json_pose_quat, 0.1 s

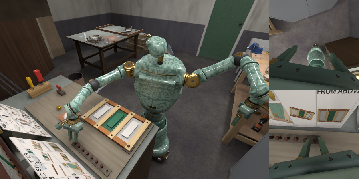R 661 -387 80, 34 0 -94, 1 -100 0, 29. L 283 538 218, 0 0 -100, 70 -71 0, 110. Base. Camera 978 119 827, -75 -26 -61, -34 94 1
{"right": {"position": [0.661, -0.387, 0.080], "rotation": [0.002, -0.985, -0.003, -0.175], "gripper": 0.029}, "left": {"position": [0.283, 0.538, 0.218], "rotation": [0.002, 0.925, 0.379, 0.000], "gripper": 0.110}, "base": [0.000, 0.000, 0.000]}

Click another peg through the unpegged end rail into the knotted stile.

{"right": {"position": [0.661, -0.387, 0.065], "rotation": [0.002, -0.985, -0.005, -0.170]}, "left": {"position": [0.283, 0.538, 0.217]}}
